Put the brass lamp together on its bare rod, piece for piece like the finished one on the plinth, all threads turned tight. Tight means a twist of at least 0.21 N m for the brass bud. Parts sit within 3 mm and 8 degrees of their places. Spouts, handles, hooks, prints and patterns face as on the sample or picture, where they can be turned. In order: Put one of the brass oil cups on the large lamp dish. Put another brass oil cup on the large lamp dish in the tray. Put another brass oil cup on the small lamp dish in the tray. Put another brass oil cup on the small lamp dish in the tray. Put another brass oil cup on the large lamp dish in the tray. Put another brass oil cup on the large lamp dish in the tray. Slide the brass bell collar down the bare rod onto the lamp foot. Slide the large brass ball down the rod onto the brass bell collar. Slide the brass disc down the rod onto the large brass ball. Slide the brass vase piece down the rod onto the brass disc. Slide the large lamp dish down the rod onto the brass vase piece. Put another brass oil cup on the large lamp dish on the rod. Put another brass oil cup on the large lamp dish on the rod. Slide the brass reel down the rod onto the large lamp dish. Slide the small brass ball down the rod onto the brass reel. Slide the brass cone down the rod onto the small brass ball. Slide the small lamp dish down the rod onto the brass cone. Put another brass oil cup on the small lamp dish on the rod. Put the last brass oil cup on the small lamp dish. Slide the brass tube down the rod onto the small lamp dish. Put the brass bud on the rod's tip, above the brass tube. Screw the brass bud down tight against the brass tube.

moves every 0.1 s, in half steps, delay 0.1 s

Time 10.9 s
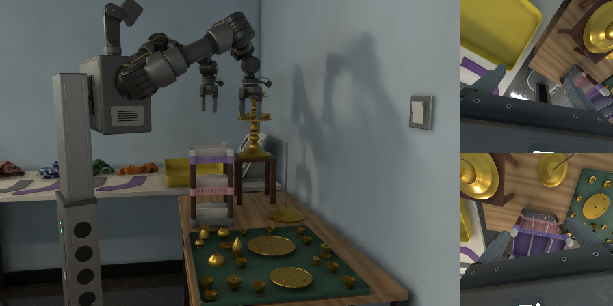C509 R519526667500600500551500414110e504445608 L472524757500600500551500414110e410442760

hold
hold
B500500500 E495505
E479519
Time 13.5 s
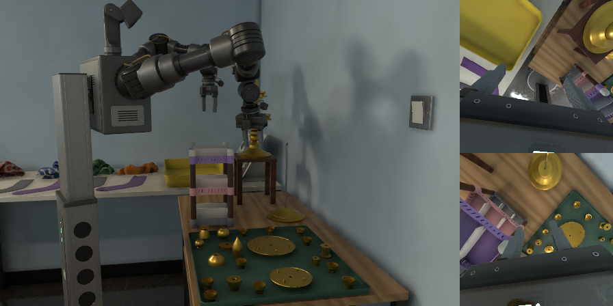C509 R522553622510597520589500455049e510463551 L472524757500600500551500414110e410442760

R541568431505462497500e480574434
R545570434502462499500
R549570439502462499500
R552574438502462499500e494544479
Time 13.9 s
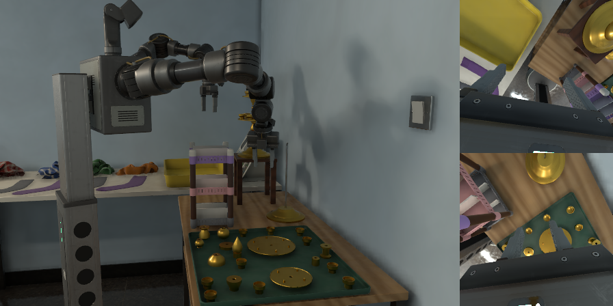C509 R530568607505596526598500481049e506478536 L472524757500600500551500414110e410442760

R550572438502462499500e498542491
R541574431504462499500
R532574426506464500500e497542495
R518570420509468498500e488542484
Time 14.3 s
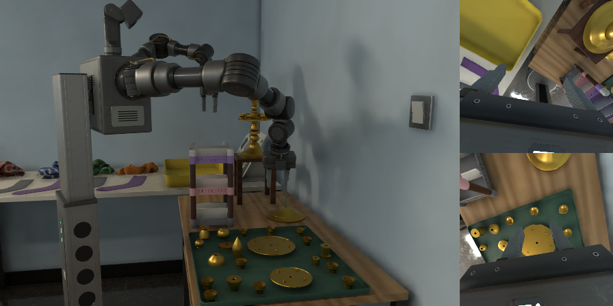C509 R541586592496595529599501512049e505489534 L472524757500600500551500414110e410442760

R501566413511472499500
R482560411514478502500
R466552411515484505500
R451542412515492505500
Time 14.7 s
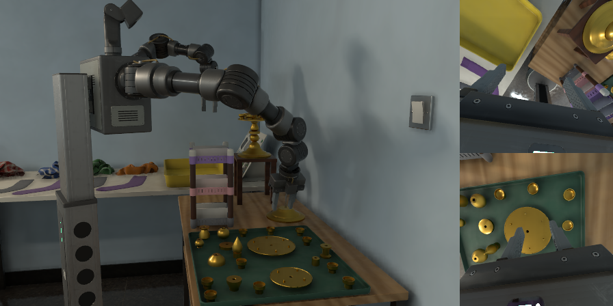C509 R541598576489593535596500529049e502495530 L472524757500600500551500414110e410442760

R439532417515498505500
R430526419517500505500
R423524421519502506500
R423526423519504506500
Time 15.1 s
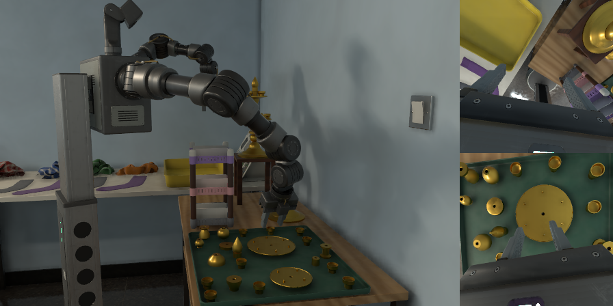C509 R529606558484588546594500533049e494499520 L472524757500600500551500414110e411442760

R424528425517504505500
R429534431515504506500
R435540437515504505500
R453540455512502503500
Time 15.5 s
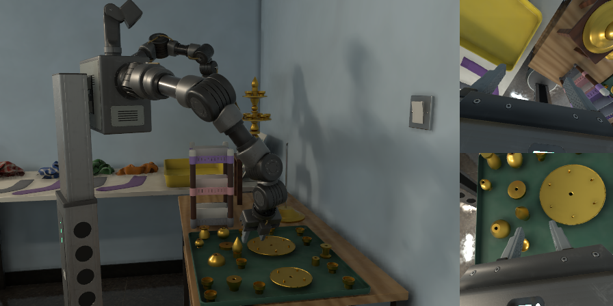C509 R513612542482580557595500530049e485501512 L472524757500600500551500414110e411442760

R473536473506502502500
R490522491
R497508497
R501500502500500500500
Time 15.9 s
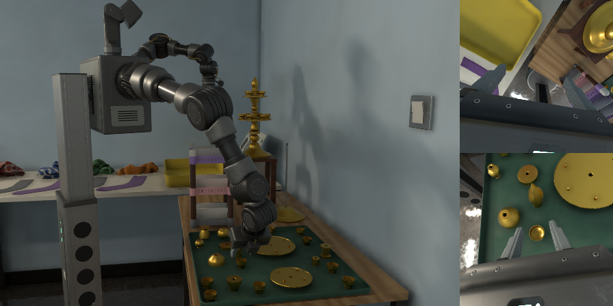C509 R506619535482577562596500529049e483508512 L472524757500600500551500414110e410442760

hold
hold
R498516499
R494534498
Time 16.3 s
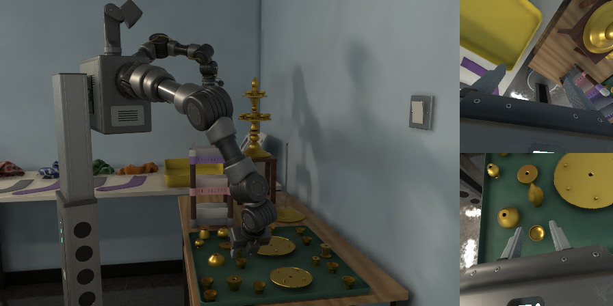C509 R506619535481577562596500529049e484508512 L472524757500600500551500414110e410442760

R496538499
R498528499
R498516499
hold
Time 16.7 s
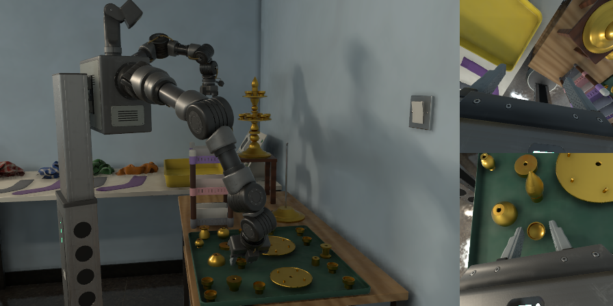C509 R506626535481576562596500529049e484515515 L472524757500600500551500414110e411442760

hold
R500498500500500500460
R500500500500500500460
R501500498500500500460
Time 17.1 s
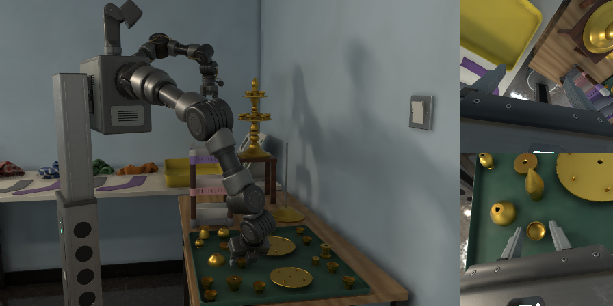C509 R506627535481576562596500529049e484515515 L472524757500600500551500414110e411442760

R500500500500500500460
R500500500500500500468
hold
R500494500
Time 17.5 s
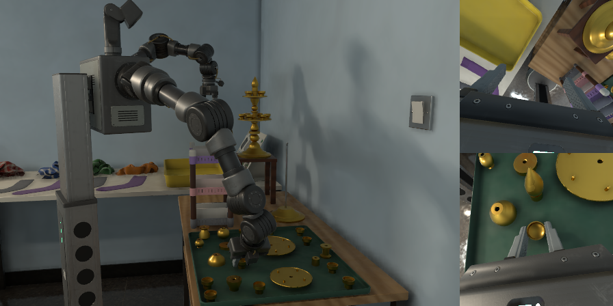C509 R506627535481576562596500529032e484516515 L472524757500600500551500414110e411442760

R503474505
R509454511500502500500
R524448532500506500500
R540456556500508500500
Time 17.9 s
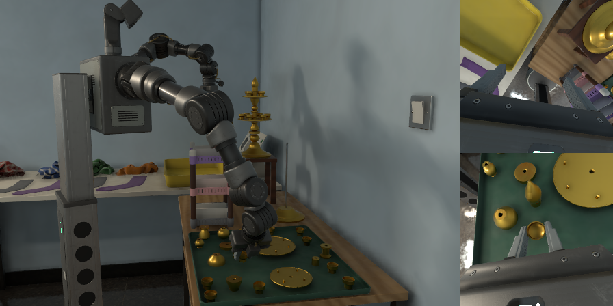C509 R507621536482577562596500527032e484510513 L472524757500600500551500414110e411442760

R554476577500510500500
R563494590500510500500
R558504599500502500500
R549506602500496500500
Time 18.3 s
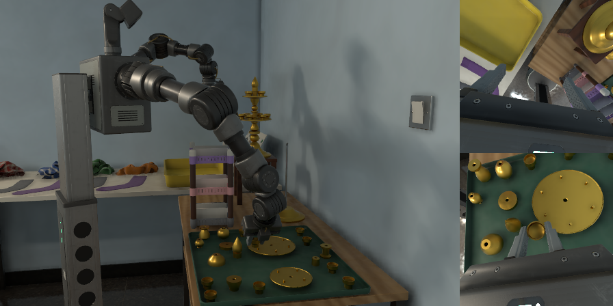C509 R519616553487577563598500521032e487507515 L472524757500600500551500414110e411442760

R538502605500494500500
R531496605500494500500
R527494600
R524500588
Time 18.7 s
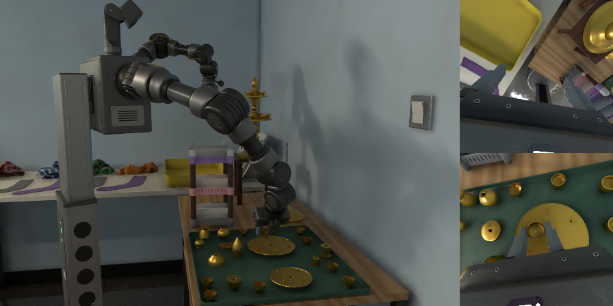C509 R527617578483577562597500526032e497511527 L472524757500600500551500414110e411442760

R516514559
R508528529
R501522511
hold
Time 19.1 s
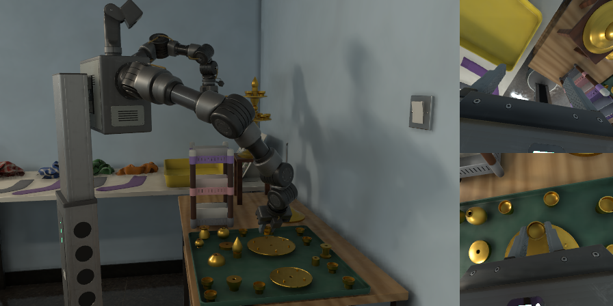C509 R530621587483577562597500526032e500515533 L472524757500600500551500414110e411442760

hold
hold
R500504500
R499510498
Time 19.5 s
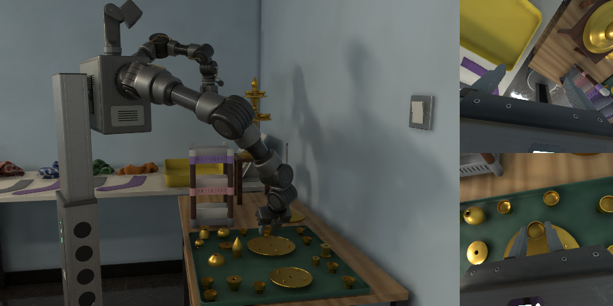C509 R530621586484577562597500525032e500515533 L472524757500600500551500414110e411442760

R499514498
R501514498
hold
hold
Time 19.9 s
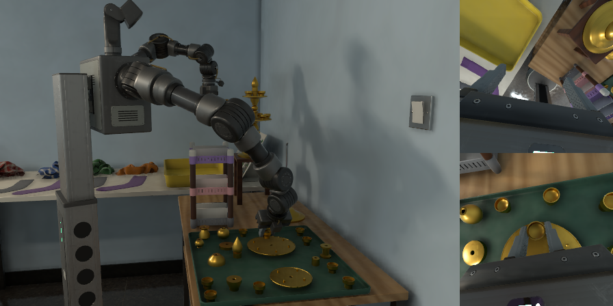C509 R530624586483576562597500525032e500517534 L472524757500600500551500414110e410442760

hold
R500500500500500500510
hold
hold
hold
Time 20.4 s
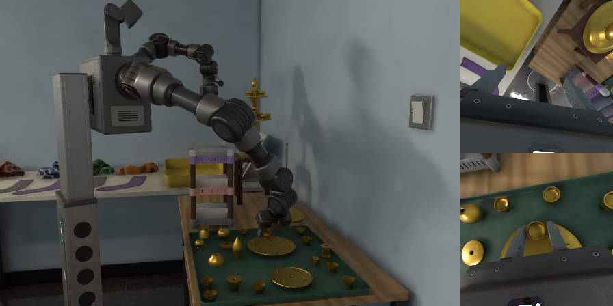C509 R530624586484577562597500525042e500518534 L472524757500600500551500414110e411442760

R501496498
R503480490500502500500
R511460478500506500507
R525452464500514500500
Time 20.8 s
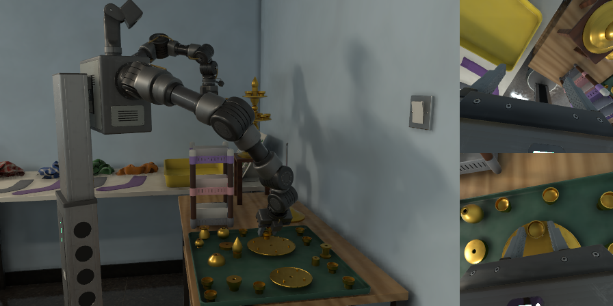C509 R530621585484577562597500524042e499516533 L472524757500600500551500414110e411442760

R538456455500524500500
R547474453500532500500
R550494457500536500500
R552506459500536500500
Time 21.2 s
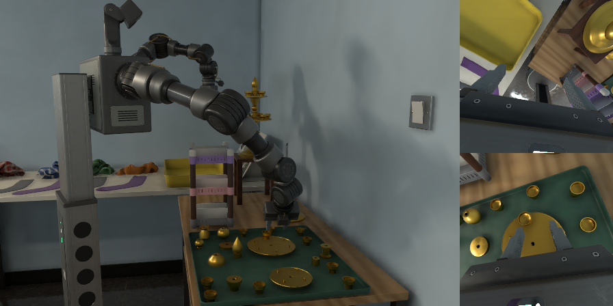C509 R539614576496577564600500506049e496511526 L472524757500600500551500414110e411442760

R549508460500536500500
R550506457501536498500
R550504450501536498500e492508493
R552500444500536500500
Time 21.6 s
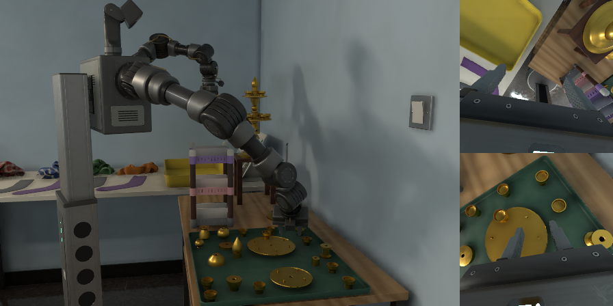C509 R550615567513577563598500479049e493514523 L472524757500600500551500414110e410442760

R554498439500536500500
R553494434500536500500
R551490432500536500500
R547488433501536498500
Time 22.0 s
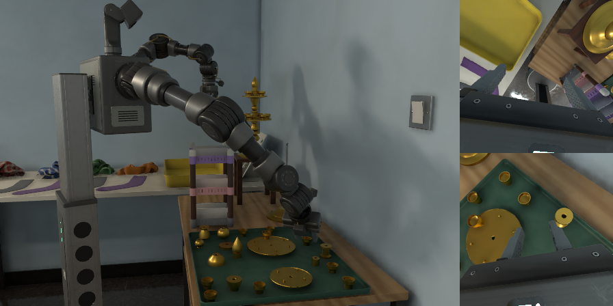C509 R561614553529577557589501454049e492516523 L472524757500600500551500414110e410442760

R540490435499536498500
R535492439498536499500
R529494444500536500500
R524496447500536500500
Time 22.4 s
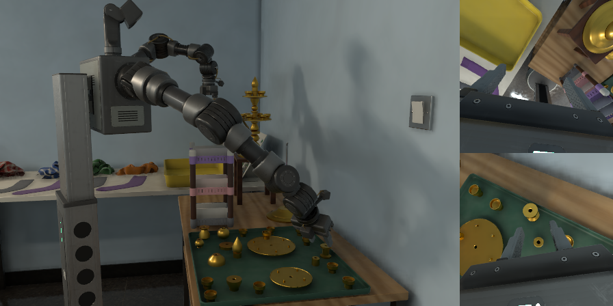C509 R570612540543577547574500433049e490517521 L472524757500600500551500414110e410442760

R521500452500536500500
R518508453500536500500
R514520458500532500500
R509532471498522499500
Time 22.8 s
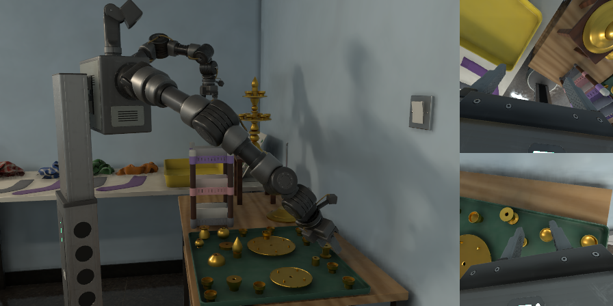C509 R574613529554577535554501416049e488518520 L472524757500600500551500414110e410442760

R505536485498514499500
R502524494
hold
hold
